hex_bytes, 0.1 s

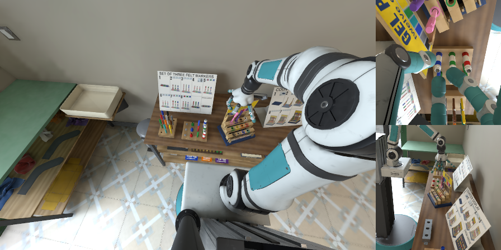R 264 567 447, -4 100 7, -89 -1 -45, 20, tips 0 -18 146, 112 -37 130, 10 14 146, -10 15 146, -112 -36 130. Base. Camera 844, 0 86 51, 100 0 0

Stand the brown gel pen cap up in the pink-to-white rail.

7DA94A84E8037FC859E08800800800800800800800800800800800800800800800800800800
